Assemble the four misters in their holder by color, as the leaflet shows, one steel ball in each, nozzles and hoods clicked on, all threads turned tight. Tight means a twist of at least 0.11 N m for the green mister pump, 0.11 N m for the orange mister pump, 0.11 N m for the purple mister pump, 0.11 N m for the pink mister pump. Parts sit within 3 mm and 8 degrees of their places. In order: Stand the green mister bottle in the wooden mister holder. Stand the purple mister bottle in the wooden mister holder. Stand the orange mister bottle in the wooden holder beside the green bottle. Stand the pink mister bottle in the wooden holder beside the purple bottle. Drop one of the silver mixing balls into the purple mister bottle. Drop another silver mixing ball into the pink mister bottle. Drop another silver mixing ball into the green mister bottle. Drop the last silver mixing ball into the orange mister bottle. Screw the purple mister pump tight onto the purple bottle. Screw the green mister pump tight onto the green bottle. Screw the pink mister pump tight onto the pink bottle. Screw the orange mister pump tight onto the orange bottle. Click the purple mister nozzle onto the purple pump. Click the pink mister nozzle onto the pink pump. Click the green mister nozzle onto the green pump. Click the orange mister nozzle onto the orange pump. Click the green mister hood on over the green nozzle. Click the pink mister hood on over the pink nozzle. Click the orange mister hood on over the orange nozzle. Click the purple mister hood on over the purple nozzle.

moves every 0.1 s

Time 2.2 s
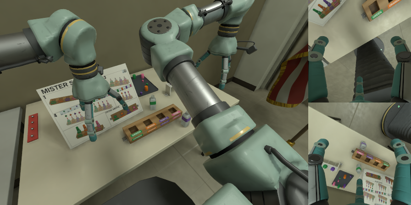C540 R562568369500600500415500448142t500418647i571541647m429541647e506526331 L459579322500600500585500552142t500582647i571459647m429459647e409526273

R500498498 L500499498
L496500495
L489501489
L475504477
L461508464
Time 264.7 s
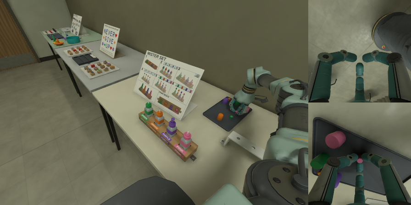C540 R624639391503600503415504448011t500487646i512507647m488507647e609564322 L392593266500600500593500535015t500516632i514492632m486492632e362551205

Rt500516491i480489486m520489486
Rt500514492i482490488m518490488
R499495498
R498489498t500515492i481489487m520489487
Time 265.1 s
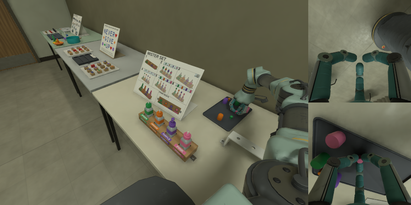C540 R624639391503600503415504448009t500489646i511506646m488506646e609564321 L392593266500600500594500535015t500516632i514492632m486492632e362551205

R491482493i480489487
R478475485
R466473476500501500500
R458474470
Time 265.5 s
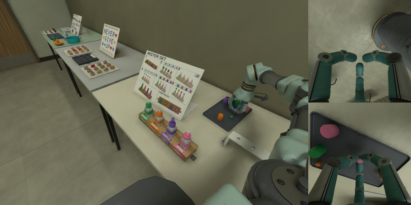C540 R617632386503600503415504448009t500489646i511506646m488506646e614560316 L392593266500600500593500535015t500516632i514492632m486492632e362551205

R451475465
R444476460499501501500
R437475457498501502500
R433474454498502502500
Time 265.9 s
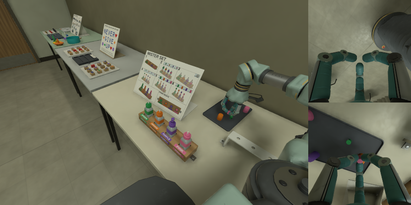C540 R600624374502600503414503449009t500489646i511506646m488506646e621557307 L392593266500600500593500535015t500516632i514492632m486492632e362551205

R431473452498502502500
R430472451498502502500
R430472451
R430472451498501501500
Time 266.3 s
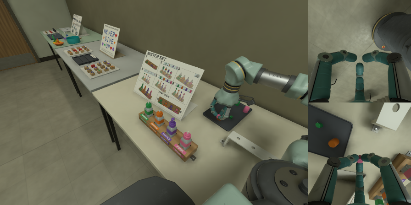C540 R577616359501600501413502451009t500489646i511506646m488506646e623556305 L392593266500600500593500535015t500516632i514492632m486492632e362551205

R430473451
R429473451498501501500
R433475454499501501500
R439477458
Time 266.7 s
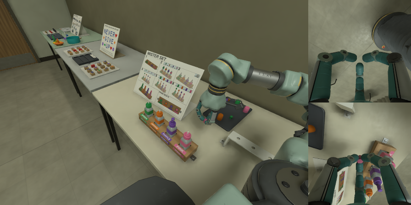C540 R555608344501600501412501452009t500489646i511506646m488506646e619556311 L392593266500600500593500535015t500516632i514492632m486492632e362551205

R447480463499501500500e470498534 Le501500501
R453484467499501500500e469496533
R461490472
R469497477
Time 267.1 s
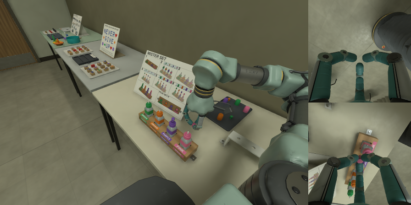C540 R540603334501600500412501453009t500489646i511506646m488506646e609555322 L392593266500600500594500535015t500516632i514492632m486492632e362551205

R479501484
R488502490
hold
hold
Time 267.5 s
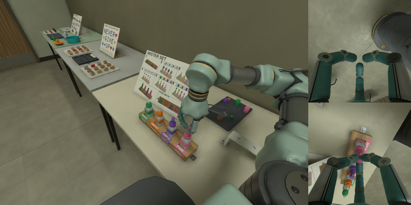C540 R536603330501600500412501453009t500489646i511506646m488506646e605555326 L392593266500600500593500535015t500516632i514492632m486492632e362551205

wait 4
R501499500
Rm521490487
hold
hold
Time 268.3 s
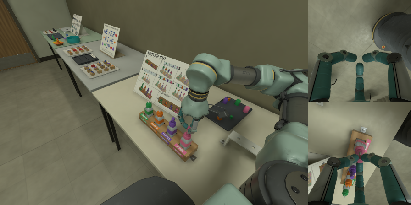C540 R536604331501600500412501453009t500489646i511506646m489507646e605555326 L392593266500600500593500535015t500516632i514492632m486492632e362551205

hold
R501503500
R501507500
R501509500
R501508499500501500500
